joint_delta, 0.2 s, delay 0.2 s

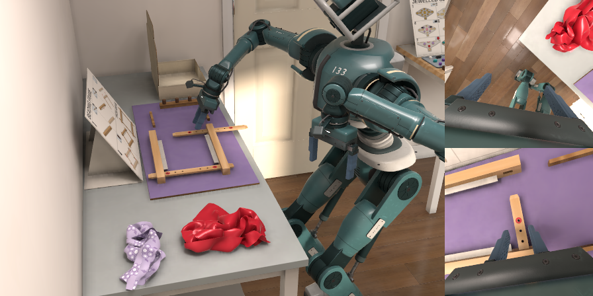R joints 93 81 -109 119 -119 59 -125, 442 -380 59, 42 -6 -91, -14 -99 0, 39. L joints 132 84 -107 129 -70 107 -112, 298 337 247, -1 0 -100, 34 -94 0, 110. Torso joints 316. Base. Camera 951 1355 971, -29 -82 -49, -94 34 -2

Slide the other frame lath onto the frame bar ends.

R464485485483462462526500
